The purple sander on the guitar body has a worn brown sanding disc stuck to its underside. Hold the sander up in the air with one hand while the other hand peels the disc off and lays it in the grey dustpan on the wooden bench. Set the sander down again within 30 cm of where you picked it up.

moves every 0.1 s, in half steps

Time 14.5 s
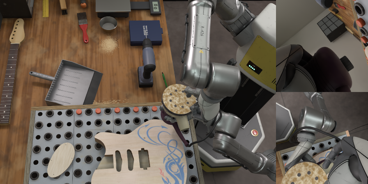C561 R557711362457575550549567444024t515523622i517579624m506547580r489544572e565657434 L541746370403499476524501403026t514477632i524430634m506440634r490422630e660794335

Lt491467491
Lt491467491
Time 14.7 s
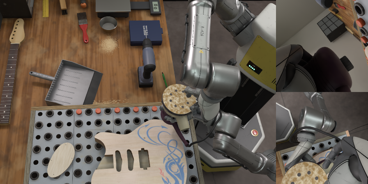C561 R557711362457575550549567444024t515523622i517579624m506547580r489544572e565657434 L541746370403499476524501403025t514477632i524430634m506440634r490422630e660794335

Lt491467491
Lt491467491
Lt491467491
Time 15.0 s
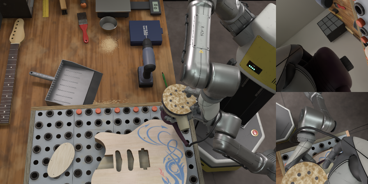C561 R557711362457575550549567444024t515523622i517579624m506547580r489544572e565657434 L541746370403499476524501403025t514477632i524430634m506440634r490422630e660794335

R506506501501500503500 Lt491467491
R509518500502500505500 Lt491467491
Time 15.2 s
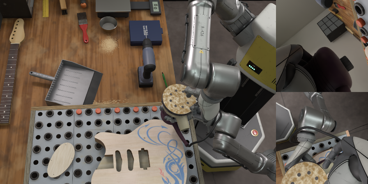C561 R557712362456574551549567444024t515523622i517579624m506547580r489544572e565657433 L541746370403499476524501403025t514477632i524430634m506440634r490422630e660794335

R512530499502500505500 Lt491467491
R514536498501500507500 Lt491467491
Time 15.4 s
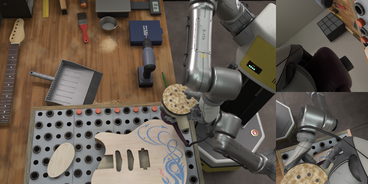C561 R558715361455573551547569445024t515523622i517579624m506547580r489544572e565657432 L541746370403499476524501403025t514477632i524430634m506440634r490422630e660794335

R510530502 Lt491467491
R504518506501500503500 Lt491467491
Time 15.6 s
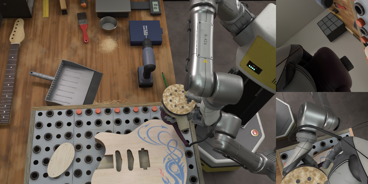C561 R559719361453571552546570445024t515523622i517579624m506547580r489544572e565658432 L541746370403499476524501403025t514477632i524430634m506440634r490422630e660794335

R497506512 Lt491467491
R492498516 Lt491467491
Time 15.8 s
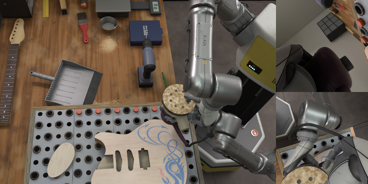C561 R558720362453571552545570445024t515523622i517579624m506547580r489544572e565658432 L541746370403499476524501403025t514477632i524430634m506440634r490422630e660794335

R491494520 Lt491467491
R488492521 Lt491467491
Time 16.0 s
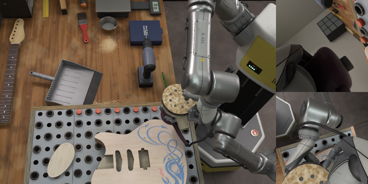C561 R557719364453571552546570445025t515523622i517581624m506547580r489544572e564658434 L541746370403499476524500403025t514477632i524430634m506440634r490421630e660794335

R489492519 Lt491468491m500511495
R491490515i501495500 Lt503464490i498521493m499509496r499504500
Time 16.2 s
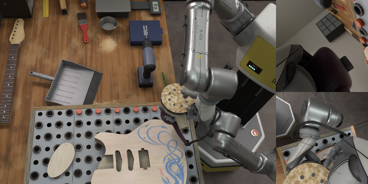C561 R556718365453572551546570445026t515523622i516584624m506547580r489544572e563657436 L541746370403499475525499403025t514477632i525430634m507440634r490421630e659793335

R494488513i501493500 Lt503465490
R498488510i501491499 Lt503465490
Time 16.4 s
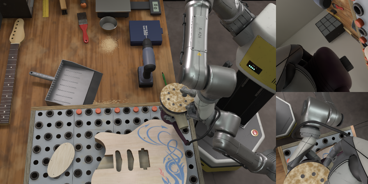C561 R555717366453572551546569445027t515523622i516586624m506547580r489544572e563657437 L541746370403500475525498403025t514476632i525430634m506439634r491419631e659793335

R498490508i501488499 Lt503465490m500510495
R498490508i502486498 Lt503465490r498506499
